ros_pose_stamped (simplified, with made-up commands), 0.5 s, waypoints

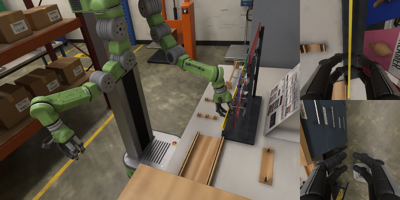R 79 -648 202, 26 0 -96, -96 0 -26, 14, tips 18 -15 147, 18 15 147, -18 15 146, -18 -15 146. L 597 -47 70, 27 0 -96, 96 0 27, 0, tips 18 7 147, 18 -9 146, -18 -9 146, -18 7 146. Base. Camera 763 -995 863, -47 68 -56, 87 46 -17
right_pose: {position: {x: 0.0786, y: -0.6477, z: 0.2016}, orientation: {x: -0.702, y: 0.700, z: -0.094, w: 0.093}}
right_gripper: {position: 0.0139}
right_thumb: {thumb_x: 0.0185, thumb_y: -0.0149, thumb_z: 0.1467}
right_index: {index_x: 0.0184, index_y: 0.0149, index_z: 0.1466}
right_middle: {middle_x: -0.0184, middle_y: 0.0151, middle_z: 0.1461}
right_ring: {ring_x: -0.0184, ring_y: -0.0150, ring_z: 0.1464}
left_pose: {position: {x: 0.5970, y: -0.0466, z: 0.0696}, orientation: {x: 0.701, y: 0.699, z: 0.099, w: 0.096}}
left_gripper: {position: 0.0000}
left_thumb: {thumb_x: 0.0185, thumb_y: 0.0065, thumb_z: 0.1466}
left_index: {index_x: 0.0184, index_y: -0.0090, index_z: 0.1461}
left_middle: {middle_x: -0.0184, middle_y: -0.0089, middle_z: 0.1459}
left_ring: {ring_x: -0.0184, ring_y: 0.0066, ring_z: 0.1459}
base: {forward: 0.0000, left: 0.0000, turn_left: 0.000}

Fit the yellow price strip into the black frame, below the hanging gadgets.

right_pose: {position: {x: 0.0785, y: -0.6476, z: 0.2017}, orientation: {x: -0.702, y: 0.700, z: -0.095, w: 0.093}}
right_gripper: {position: 0.0141}
right_thumb: {thumb_x: 0.0185, thumb_y: -0.0147, thumb_z: 0.1462}
right_index: {index_x: 0.0184, index_y: 0.0155, index_z: 0.1466}
right_middle: {middle_x: -0.0184, middle_y: 0.0145, middle_z: 0.1461}
right_ring: {ring_x: -0.0184, ring_y: -0.0151, ring_z: 0.1468}
left_pose: {position: {x: 0.5965, y: -0.0450, z: 0.0577}, orientation: {x: 0.702, y: 0.699, z: 0.104, w: 0.092}}
left_thumb: {thumb_x: 0.0185, thumb_y: -0.0125, thumb_z: 0.1366}
left_index: {index_x: 0.0184, index_y: 0.0220, index_z: 0.1261}
left_middle: {middle_x: -0.0184, middle_y: 0.0192, middle_z: 0.1299}
left_ring: {ring_x: -0.0184, ring_y: -0.0192, ring_z: 0.1300}
base: {forward: -0.0001, left: -0.0001, turn_left: 0.000}
